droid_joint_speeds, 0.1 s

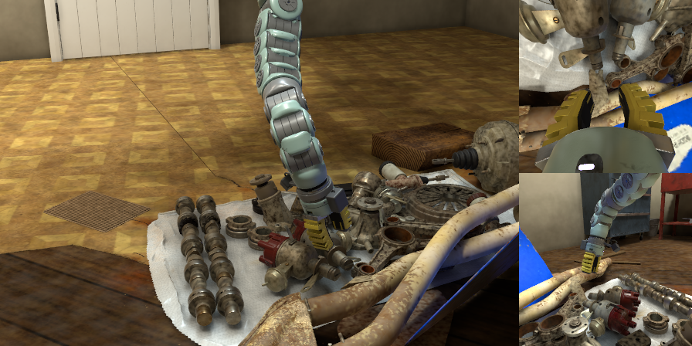R joints -3 11 10 10 38 -27 -46, 595 1 143, -2 36 -93, -47 82 33, 37. Torso joints 80. Camera 1700 -518 741, -88 30 -36, 32 95 -1

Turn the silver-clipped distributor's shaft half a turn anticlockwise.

[-0.06, -0.01, 0.04, 0.02, 0.07, -0.02, 0.05, 0.59, -0.100]
